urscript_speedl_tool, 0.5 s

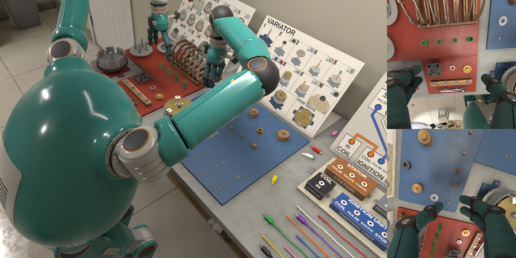R 99 652 888, -1 100 -3, -53 -3 -85, 30, tips 0 -24 145, 12 22 147, -12 23 147. L -101 614 1033, -1 100 0, 52 0 -85, 110, tips 0 64 145, 12 -63 147, -12 -63 147. Base. Camera 1644, 3 71 70, 100 -4 0

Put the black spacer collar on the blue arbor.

speedl(in_tool([0.126, -0.195, 0.120, 0.03, 0.00, -0.74]), a=5) # right
rq_move(194) # right
set_thumb([0.000, 0.000, 0.000]) # right
set_index([0.000, 0.000, 0.000]) # right
set_middle([0.000, 0.000, 0.000]) # right
speedl(in_tool([0.000, 0.000, 0.000, 0.00, 0.00, 0.00]), a=5) # left
rq_move(31) # left
set_thumb([0.000, 0.000, 0.000]) # left
set_index([0.000, 0.000, 0.000]) # left
set_middle([0.000, 0.000, 0.000]) # left
set_base([0.000, 0.000, 0.000])
